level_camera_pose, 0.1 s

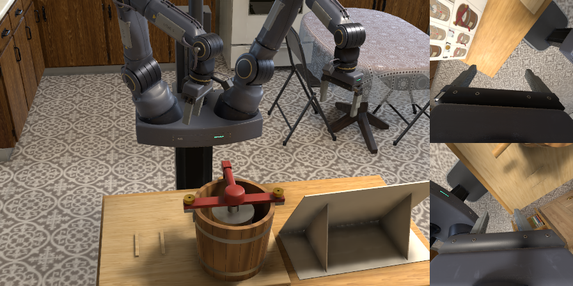R -58 705 1289, -20 98 2, -40 -6 -91, 57. L 393 699 1362, 0 100 1, -62 0 79, 110. Base. Camera 1045, 1 53 85, 100 -2 0
R486676572480598502460494409057 L598675590500600501438500579110 B500500500

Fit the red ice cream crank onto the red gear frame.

R472675572493600502441498419090
